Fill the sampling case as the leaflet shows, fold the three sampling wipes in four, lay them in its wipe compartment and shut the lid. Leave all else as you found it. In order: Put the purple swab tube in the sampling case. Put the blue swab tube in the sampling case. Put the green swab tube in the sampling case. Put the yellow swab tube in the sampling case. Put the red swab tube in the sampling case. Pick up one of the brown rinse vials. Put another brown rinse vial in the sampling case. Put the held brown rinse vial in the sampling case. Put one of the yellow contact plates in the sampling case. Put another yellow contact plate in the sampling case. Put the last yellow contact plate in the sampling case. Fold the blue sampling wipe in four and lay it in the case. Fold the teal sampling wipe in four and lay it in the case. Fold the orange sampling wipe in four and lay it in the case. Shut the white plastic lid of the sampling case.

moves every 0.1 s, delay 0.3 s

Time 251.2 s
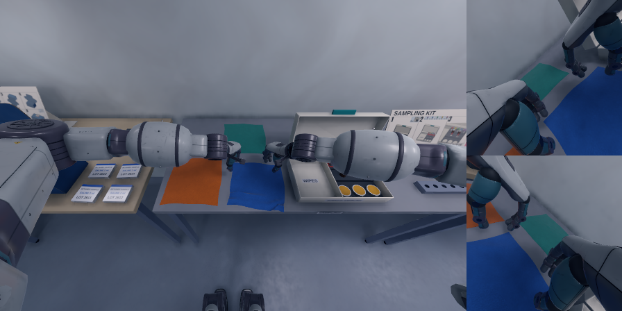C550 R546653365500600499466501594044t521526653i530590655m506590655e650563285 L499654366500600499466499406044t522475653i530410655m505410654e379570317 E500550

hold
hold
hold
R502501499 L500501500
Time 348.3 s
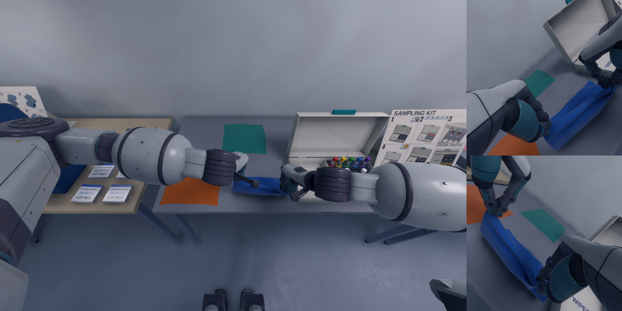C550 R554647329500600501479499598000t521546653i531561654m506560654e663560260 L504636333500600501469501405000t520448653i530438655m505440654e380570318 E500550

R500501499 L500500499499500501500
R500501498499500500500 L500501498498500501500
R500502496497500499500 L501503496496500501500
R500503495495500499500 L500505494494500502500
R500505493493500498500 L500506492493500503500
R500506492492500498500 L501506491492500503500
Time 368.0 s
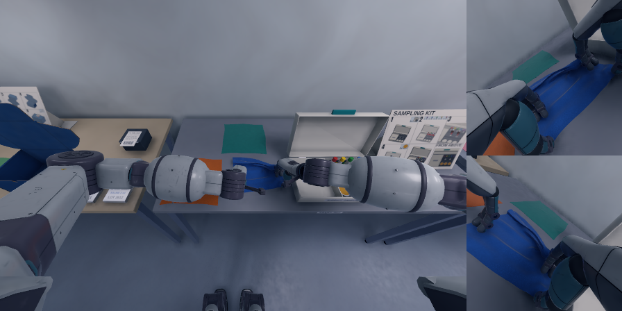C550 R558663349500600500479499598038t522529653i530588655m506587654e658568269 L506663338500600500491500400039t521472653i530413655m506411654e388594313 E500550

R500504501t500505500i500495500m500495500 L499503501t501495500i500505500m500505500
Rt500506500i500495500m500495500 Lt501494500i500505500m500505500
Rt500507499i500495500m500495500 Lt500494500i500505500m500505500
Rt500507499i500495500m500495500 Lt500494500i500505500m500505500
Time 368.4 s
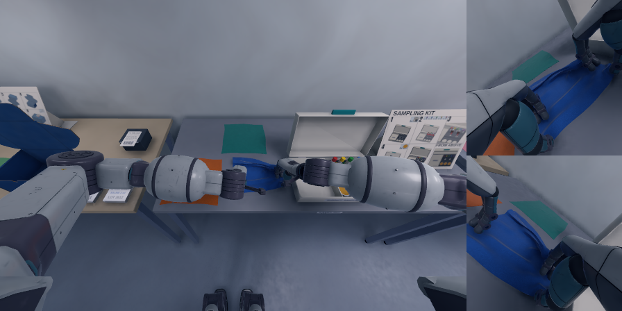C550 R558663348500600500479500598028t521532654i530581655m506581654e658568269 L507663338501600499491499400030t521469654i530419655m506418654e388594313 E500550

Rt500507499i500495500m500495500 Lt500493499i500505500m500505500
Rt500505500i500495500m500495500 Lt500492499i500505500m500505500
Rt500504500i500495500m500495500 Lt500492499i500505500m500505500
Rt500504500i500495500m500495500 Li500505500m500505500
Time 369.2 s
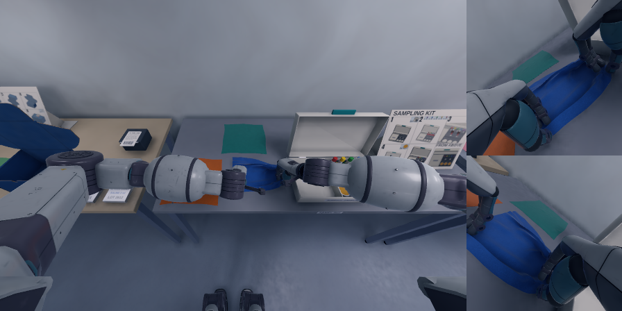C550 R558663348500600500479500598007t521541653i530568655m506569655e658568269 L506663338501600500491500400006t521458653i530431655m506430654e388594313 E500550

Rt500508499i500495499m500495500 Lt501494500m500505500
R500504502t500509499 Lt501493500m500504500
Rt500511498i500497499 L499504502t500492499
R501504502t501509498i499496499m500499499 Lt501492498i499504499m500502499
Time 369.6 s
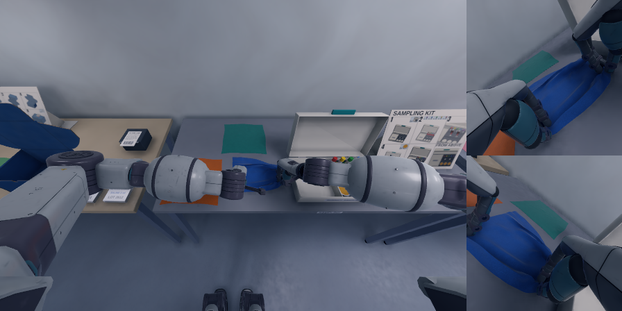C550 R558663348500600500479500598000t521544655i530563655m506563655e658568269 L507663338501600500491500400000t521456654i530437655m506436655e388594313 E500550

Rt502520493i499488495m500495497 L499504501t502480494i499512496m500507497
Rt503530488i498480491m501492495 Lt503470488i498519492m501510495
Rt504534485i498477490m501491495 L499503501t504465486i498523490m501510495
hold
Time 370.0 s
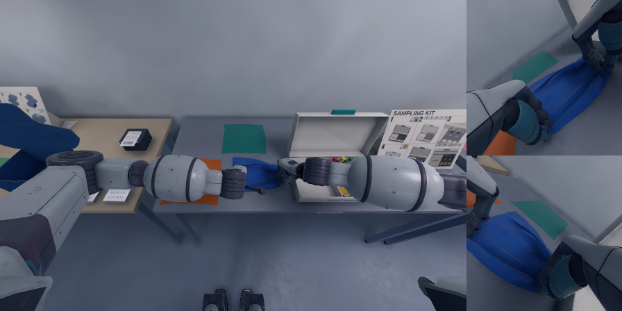C550 R558662348500600500479500598000t521547655i530564655m506560654e658568269 L506663338501600499491499400000t521455655i530436655m506438655e388594313 E500550

Rt504527488i494483492 L499503501
R500503500
L500504500
R500504500
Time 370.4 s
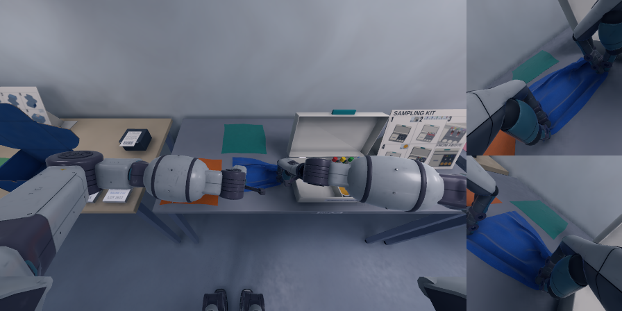C550 R558663348500600500479500598000t520555652i532558653m506559653e658568269 L506663338501600499491499400000t520454654i530438655m506441654e388594312 E500550

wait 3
R500503501 L499502501
R500501500 L499500501
R500497500 L499496501
R500492500 L500491501
R500487500 L500488501
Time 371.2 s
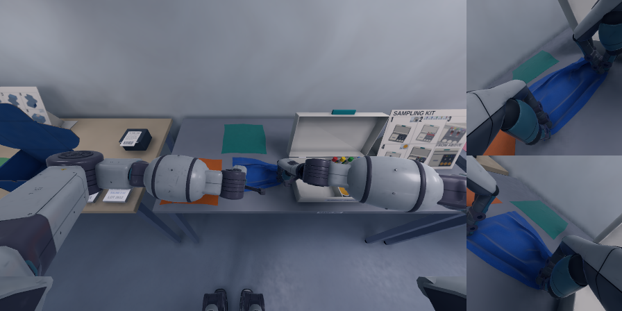C550 R558663348500600500480500598000t519555652i532559654m506559654e658568269 L506663338501600499491499400000t520454654i531439654m505441654e388594312 E500550

R500486499 L499487500
R500488498 L499487500i498515492
R500490499 L499490500
R499493500t502496502i498502501m500504501 L500493501i498516492e501494504
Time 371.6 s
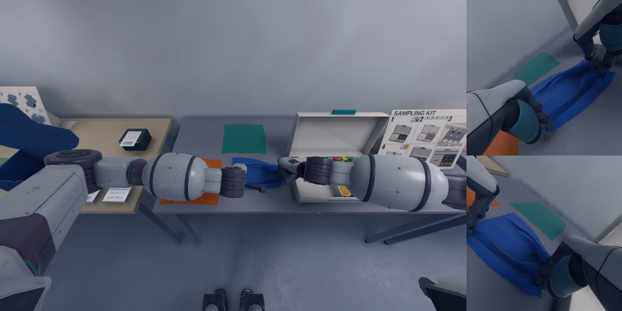C550 R558659348500600500480500598000t519555652i532559654m506559654e659566268 L506659338501600500491500400000t519450654i530443653m505440654e387592313 E500550

R499496500i498505501m500505501 L500496501
hold
R500500500t502497501
Rt502499499i500500499m499502500
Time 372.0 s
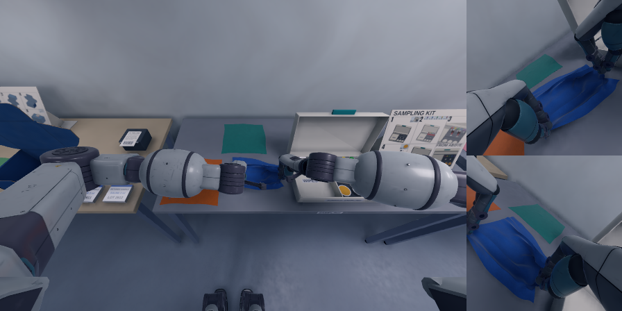C550 R558654348500600500480500598000t519555652i532561655m506561654e659565267 L506654339500600500491500400000t519450653i530442653m505440654e387590314 E500550

hold
Rm499502501
Rt501497500i500501500
Ri500501501m499503502
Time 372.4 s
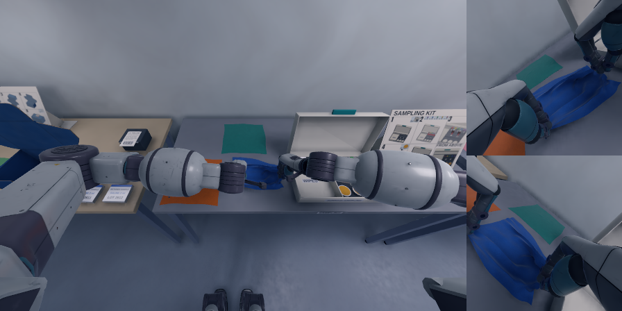C550 R558654348500600500480500598000t519556652i531564654m505563653e659565267 L506654339500600500491500400000t519450653i530442653m505440654e387590314 E500550

Rt501497500
R500501500
Rt501499500
hold
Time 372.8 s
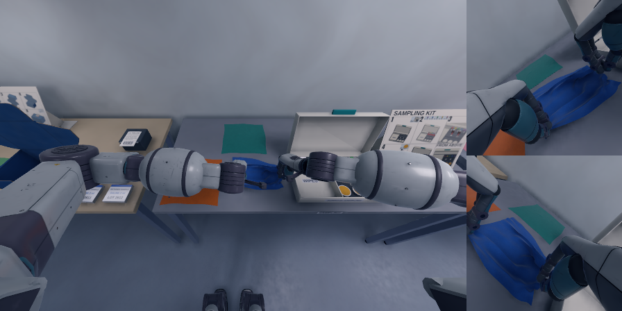C550 R558654348500600500480500598000t519553651i531565655m504565655e659565267 L506654339500600500491500400000t519450653i530442653m505440654e387590314 E500550

Rm501499500
Rt501498501i501502500m501501500
R499501499t501487502i501512502m501511501
R498501499t501476502i501520502m499519501
R497502499t501475501i500523500m500522500
R496503499500501500500i499516499
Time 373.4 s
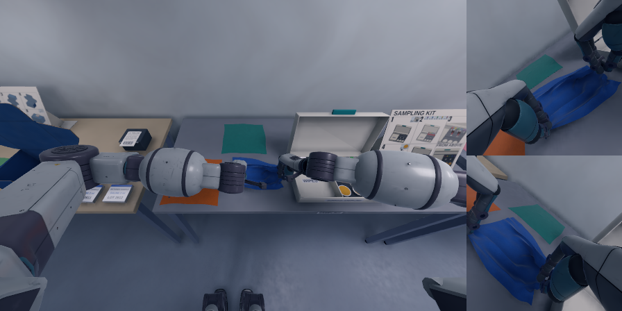C550 R558654348500600500480500598000t519549652i532568655m505568655e659565267 L506654339500600500491500400000t519450653i530442653m505440654e387590314 E500550

R495504498t501493500m501508499
R495504498500501500500i499502499
R495504498500501500500i499500499
R496504498500501500500
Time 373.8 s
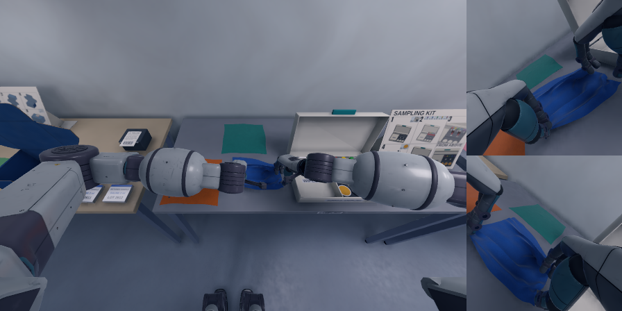C550 R556656347500600500480500598044t520526653i531590656m505589655e658566268 L506654339500600500491500400000t519450653i530442653m505440654e387590314 E500550

R496505498500501500500t501501500
R497507499i499499500m500499500
R499507500
R500506500
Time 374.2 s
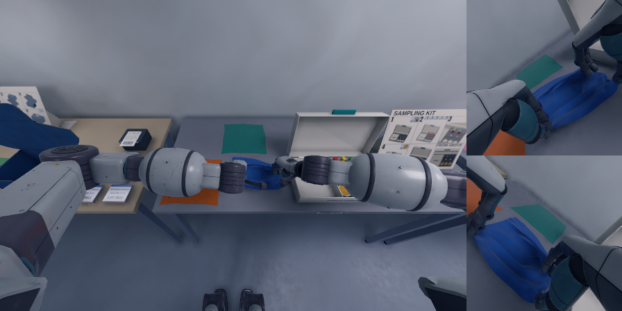C550 R554657346500600500482500598044t521526653i531590655m505590655e657568270 L506654339500600500491500400000t519450653i530442653m505440654e387590314 E500550

R499505499
R499505499
Re499499502
R500502500
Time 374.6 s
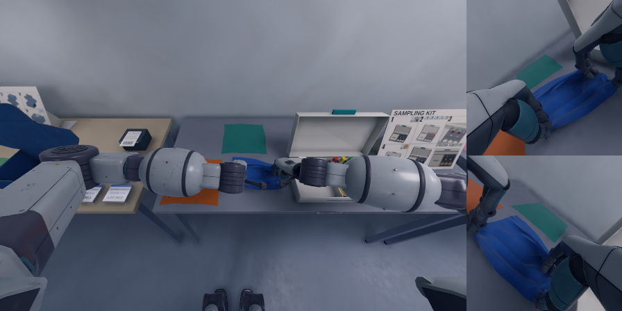C550 R553660346500600500482500598043t521526653i530589655m505589655e657570270 L506654339500600500491500400000t519450653i530442653m505440654e387590314 E500550

hold
hold
hold
hold
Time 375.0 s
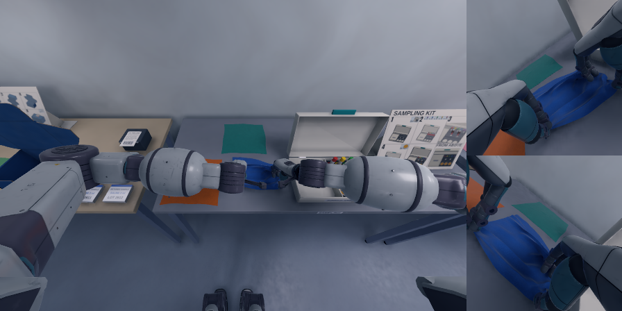C550 R553661346500600500482500598043t521526653i530589655m505589655e656570271 L506654339500600500491500400000t519450653i530442653m505440654e387590314 E500550

hold
R500499500
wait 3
R500501500
R500502500
R500503500
R500503500
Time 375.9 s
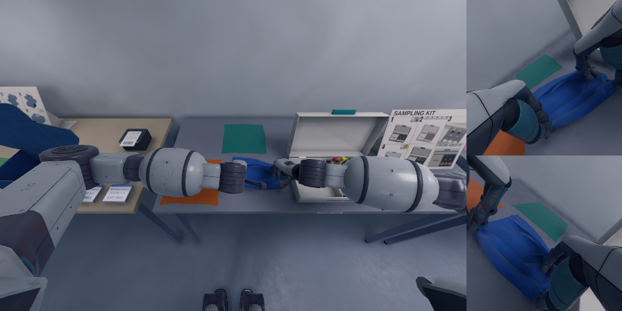C550 R553661346500600500482500598043t521526653i530589655m505589655e656569271 L506654339500600500491500400000t519450653i530442653m505440654e387590314 E500550

R500503500
R500503500
R500503500
R500503500
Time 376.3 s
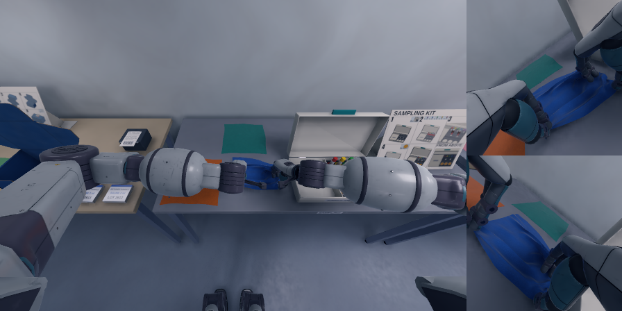C550 R553662346500600500482500598043t521526653i530589655m505589655e656570271 L506654339500600500491500400000t519450653i530442653m505440654e387590314 E500550

R500504500
R500504499500500500500i500501500
Rt500501500m501501500
R500503500
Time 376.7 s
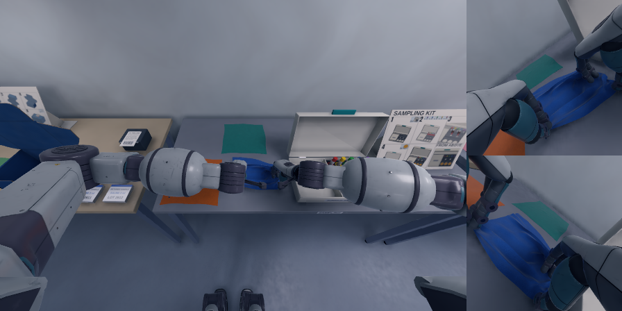C550 R553663347500600500482500598042t521526653i530588655m505589654e656571271 L506654339500600500491500400000t519450653i530442653m505440654e387590314 E500550

hold
Rm500501500
hold
hold
hold
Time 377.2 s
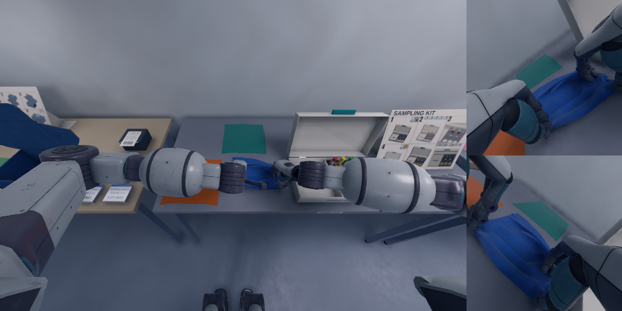C550 R553663347500600500482500598042t521527653i530589654m506589654e656571271 L506654339500600500491500400000t519450653i530442653m505440654e387590314 E500550

R500502500501500500500
Rt501503500i500497500m500497500
Rt501504500i500495500m500496500
Rm500495500
Rt500505500i500495500m500495500
Ri500495500m500495500
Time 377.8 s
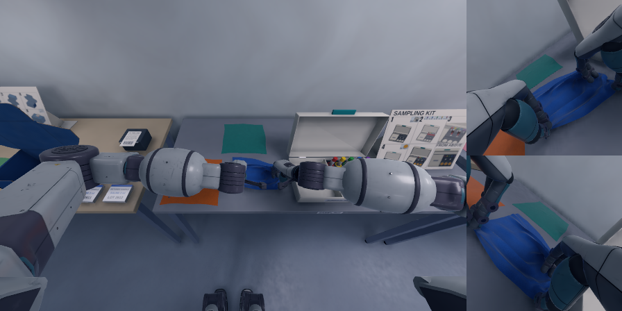C550 R553663346500600501482499598040t521527653i530587655m506587654e656571271 L506654339500600500491500400000t519450653i530442653m505440654e387590314 E500550

Rt500505500i500495500m500495500
Rt501505500i500495500m500495500
Rt501506500i500495500m500495500
Rt501506500i500495500m500495500
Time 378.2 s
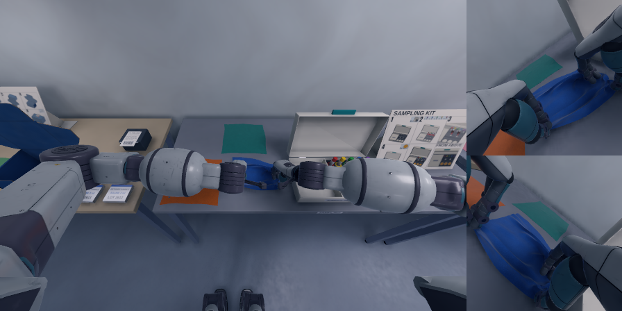C550 R553663346500600501482499598032t521529653i530581655m506581654e656571271 L506654339500600500491500400000t519450653i530442653m505440654e387590314 E500550

Rt500507500i500495500m500495500
Rt500507500i500495500m500495500
Rt500508499i500495500m500495500
Rt500508499i500495500m500495500
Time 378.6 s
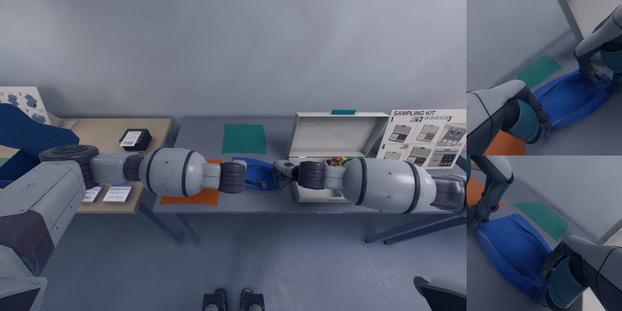C550 R553663346500600501482499598022t521532654i530575655m506575654e656571271 L506654339500600500491500400000t519450653i530442653m505440654e387590314 E500550

R501502501t500508499i500494500m500495500
Ri500494500m500495500
Rt500506500i500494500m500495500
R500502500t500505500i500494499m500495500
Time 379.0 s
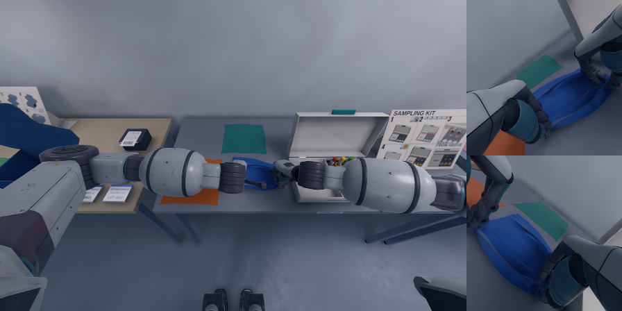C550 R553663346500600501482499598010t521539653i530569655m506569655e656571271 L506654339500600500491500400000t519450653i530442653m505440654e387590314 E500550

R500503500t500506500i500495499m500495500
Rt500507500m500495500
Rt501507500
R500503501t501509499
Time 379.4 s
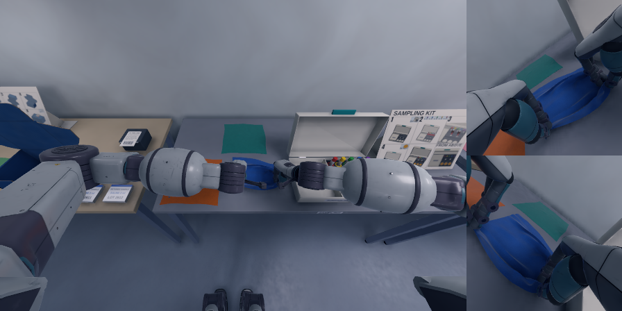C550 R553663346500600501482499598000t521543654i530563655m506563655e656571271 L506654339500600500491500400000t519450653i530442653m505440654e387590314 E500550

R501503501t501511498
Rt501512497i500494498m500497499
R500502501t502523492i499486494m500494496
R500502501t504533487i499478491m501490494
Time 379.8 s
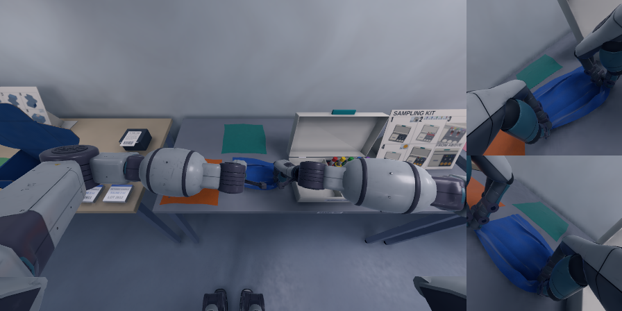C550 R553662346500600501482499598000t521546655i530564655m506561655e656571271 L506654339500600500491500400000t519450653i530442653m505440654e387590314 E500550

Rt504535485i498477490m501490494
hold
hold
R501503500
hold
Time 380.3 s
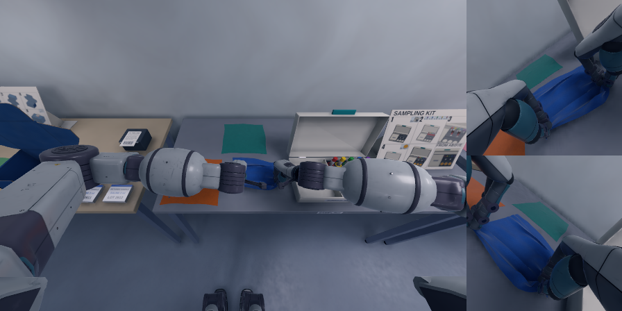C550 R553662346500600501482499598000t520547654i530562655m507561655e656571270 L506654339500600500491500400000t519450653i530442653m505440654e387590314 E500550

hold
R500502501
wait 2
R500500500
R501499500
R501495500
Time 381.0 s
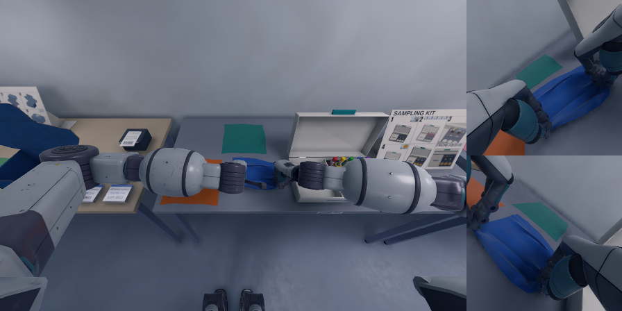C550 R553662346500600501482499598000t521547654i532561655m506561655e656571271 L506654339500600500491500400000t519450653i530442653m505440654e387590314 E500550

R501491500
R501488500
R501487499
R501488499
R501491500
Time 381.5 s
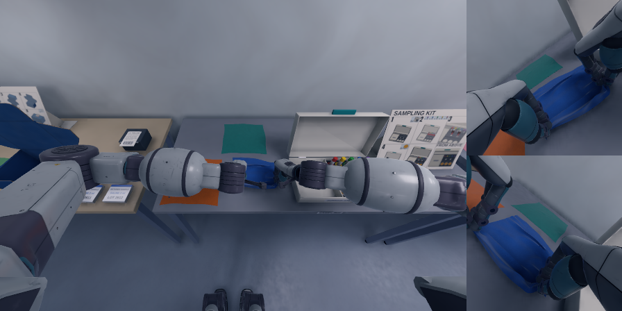C550 R554660346500600501482499598000t520548654i532561655m506560654e657569269 L506654339500600500491500400000t519450653i530442653m505440654e387590314 E500550

R500494500
R500496500
R500498500
hold
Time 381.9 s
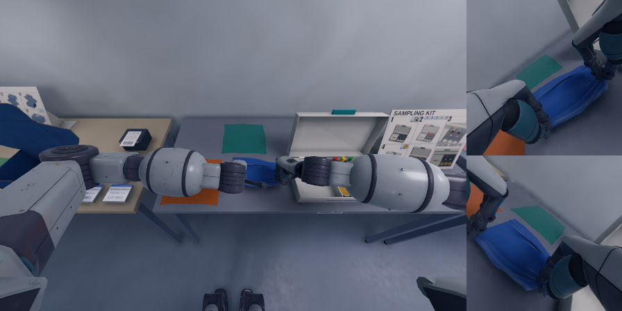C550 R554655346500600501482499598000t520548654i532561655m506560654e658567269 L506654339500600500491500400000t519450653i530442653m505440654e387590314 E500550

hold
hold
R500497500499500500500 L500498500
R499494500 L500494501500501500500
R499488500498500500500 L499487503499503501500
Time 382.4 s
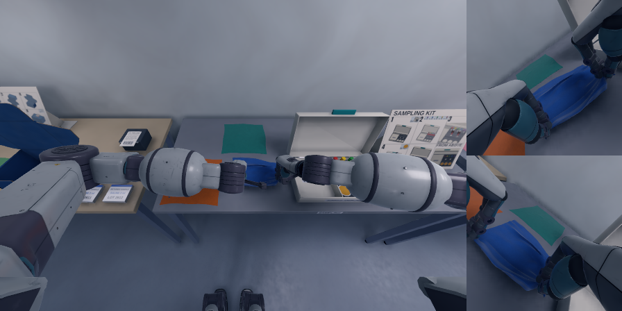C550 R554654346500600501482499598000t520548654i532561655m506560654e658567269 L506654339500600500491500400000t519450653i530442653m505440654e387590314 E500550

R499483500497500499500 L498481504497504501500
R499476500497499499500 L498475505497504501500e495481506
R499472500496499499500 L498472506497505500500e494478507
R499471499496499499500e501484504 L498469506496505500500e494477506
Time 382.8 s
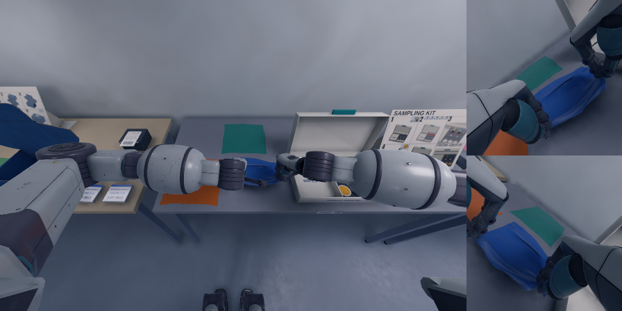C550 R554649346500600499482501598000t520548654i532561655m506560654e658565269 L505649340499600498487498401000t519450653i530442653m505440654e386587315 E500550

R499470499496499499500e501484504 L497469505496505501500e495479505
R499469499496500499500e501486503 L497468504497504501500e496479504
R498471497e501488502 L498469502498503501500e496481504
R498470496498499500500 L498468500498503500500e497481504
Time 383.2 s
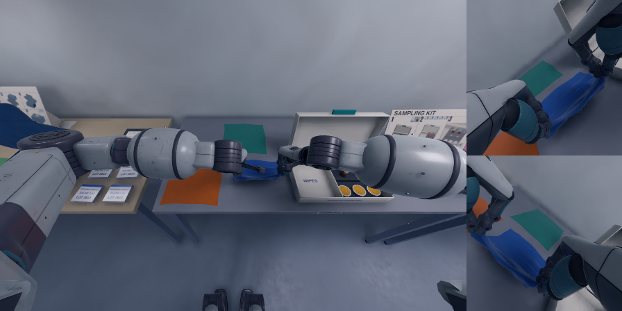C550 R553636345501600494480506598000t520548654i532561655m506560654e659559270 L504636342498600493480493402000t518449653i530442653m505439655e383577317 E500550

R500470495498499500500 L498469498e497482504
R500470495 L498470496499501500500m502510494e498483504
R499469494499500499500 L498468496
R499471493 L498469495
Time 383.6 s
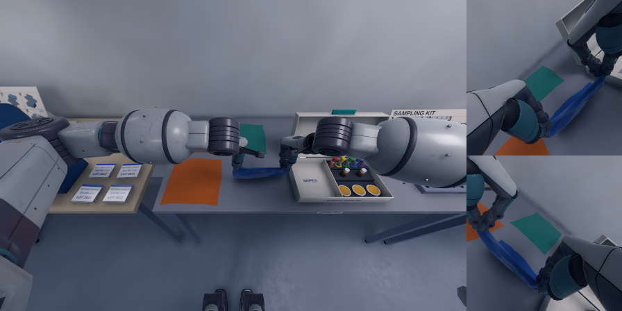C550 R553623343501600490480510597000t520548654i532561655m506560654e660554270 L503622342498600491476490403000t518449653i530442653m505439655e382569319 E500550

R500472494 L498471495
R500476495 L498474496
R500481496 L498479496
R500487496 L499485498e501488503
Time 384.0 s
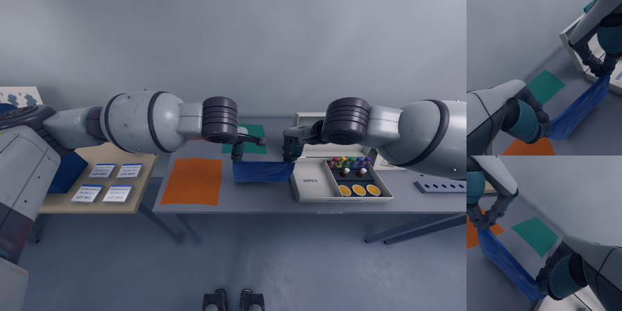C550 R552610340502599490480511597000t520548654i532561655m506560654e661549269 L502609340498600491476490403000t519449653i530441654m507438655e381562320 E500550

R500492498 L500491499t506470487
R500496500 L500496500
hold
hold
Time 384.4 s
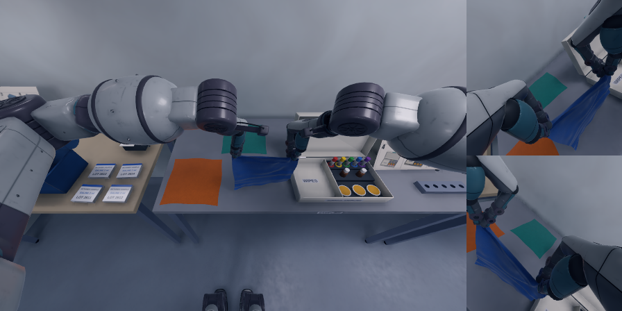C550 R552604339502599489480511597000t520548654i532561655m506560654e661547268 L502602338498600490476490403000t519449653i530441654m507438655e381558321 E500550

hold
hold
hold
hold
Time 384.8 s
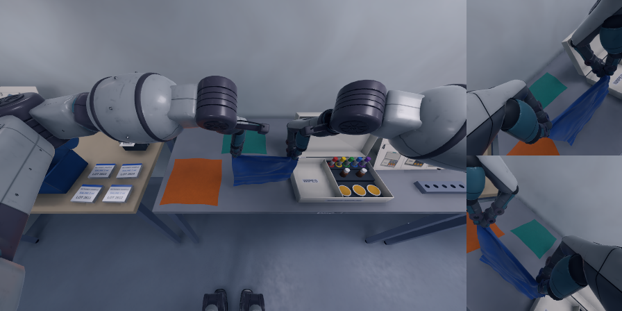C550 R552603339502599489480511597000t520548654i532561655m506560654e661547268 L502601338497599490476490404000t519449653i530441654m507438655e381557321 E500550

hold
hold
hold
hold
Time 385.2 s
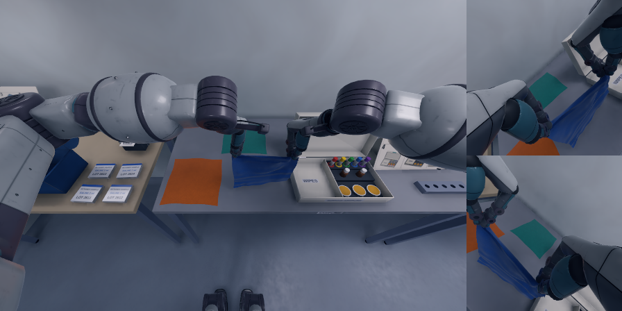C550 R552603339502599489480511597000t520548654i532561655m506560654e661547269 L502601338497599490476490404000t519449653i530441654m507438655e381557321 E500550

hold
hold
hold
hold
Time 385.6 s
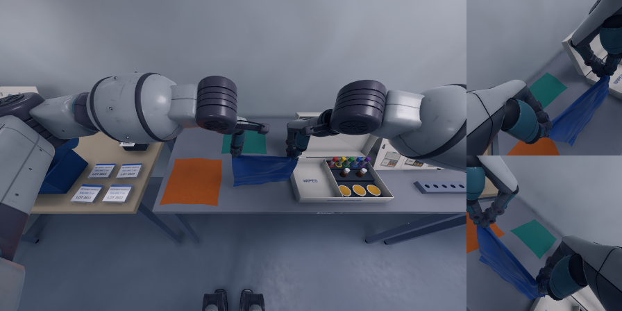C550 R552603339502599489480511597000t520548654i532561655m506560654e661547269 L502601338497599490476490404000t519449653i530441654m507438655e381557321 E500550

hold
hold
hold
hold
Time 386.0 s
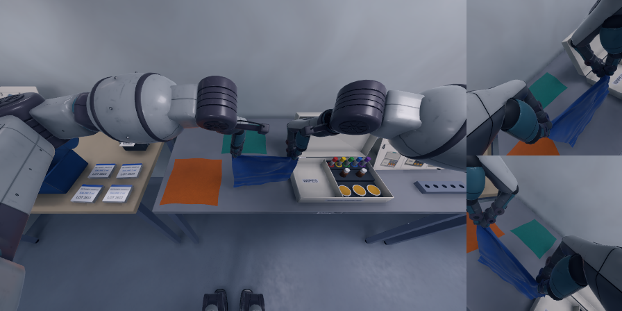C550 R552603339502599489480511597000t520548654i532561655m506560654e661547269 L502601338497599490476490404000t519449653i530441654m507438655e381557321 E500550

R500502500 L500501501
R499504501 L499503502
R499508503501500500500 L499506505
R500512505 L499508508501501500500
R500516506501500501500e499503500 L499510510502501500500
R499518507502500501500 L499512512502501499500
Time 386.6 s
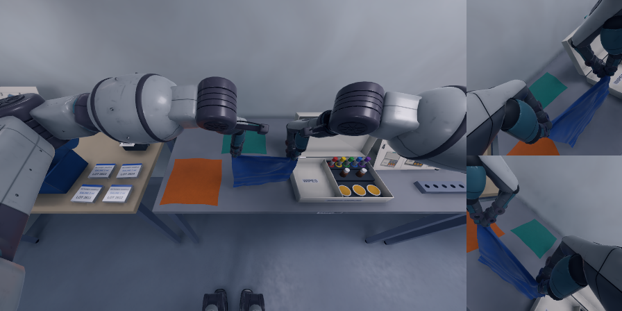C550 R552605340502599490480510597000t520548654i532561655m506560654e661548269 L502603340497599490476490403000t519449653i530441654m507438655e381558321 E500550

R499519509 L499514513502501499500
R500520510502500500500 L499515513
R500518511 L499514514
R500517513502500501500 L500514514501500499500
